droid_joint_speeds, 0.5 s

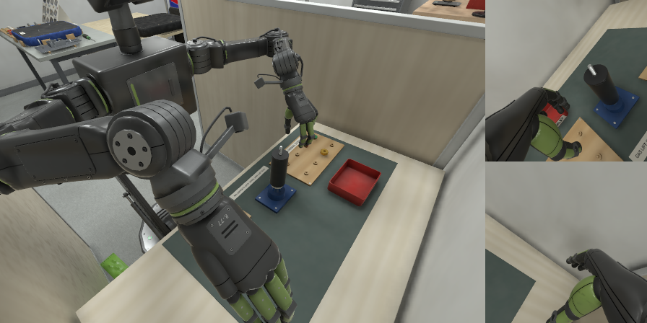R joints 108 36 -91 66 -99 73 -149, 653 -244 310, 0 0 -100, 100 0 0, 96, tips 15 -12 123, 21 106 124, 4 106 125, -13 107 122, -28 104 102. L joints 90 65 -82 120 72 -67 38, 466 223 182, -1 1 -100, -94 35 1, 60, tips 15 -9 125, 24 -85 125, 6 -84 125, -10 -40 66, -21 -39 60. Torso joints 328. Base. Camera 739 -344 645, -49 55 -68, 77 64 -3

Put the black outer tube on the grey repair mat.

[0.00, 0.00, 0.00, 0.00, 0.00, 0.00, 0.00, 0.00, 0.000, 0.000, 0.000, 0.000, 0.000, 0.000, 0.000, 0.000, 0.000, 0.000, 0.000, 0.000, 0.000, 0.000, 0.000, 0.16, -0.61, 0.00, -0.08, -0.14, -0.25, 0.53, 0.35, 0.000, 0.000, 0.000, 0.000, 0.000, 0.000, 0.000, 0.000, 0.000, 0.000, 0.000, 0.000, 0.000, 0.000, 0.000, -0.001, 0.000, 0.000, 0.000]
